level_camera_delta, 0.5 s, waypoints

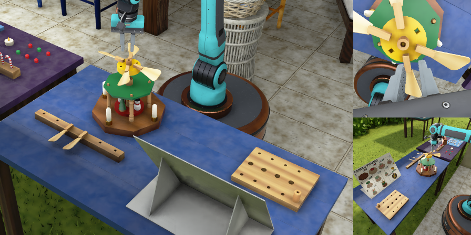R -132 954 1596, -3 100 3, -100 -2 -3, 22. Camera 1230, 3 62 78, 100 -5 0

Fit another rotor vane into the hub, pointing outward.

R435514447499414498508
